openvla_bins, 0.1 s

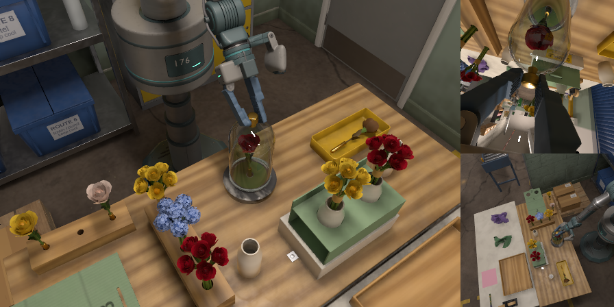R 69 -84 862, 33 92 19, 88 -37 29, 27. Base. Camera 883, -1 -63 -78

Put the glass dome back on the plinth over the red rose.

128 130 131 128 128 128 0 128 128 128
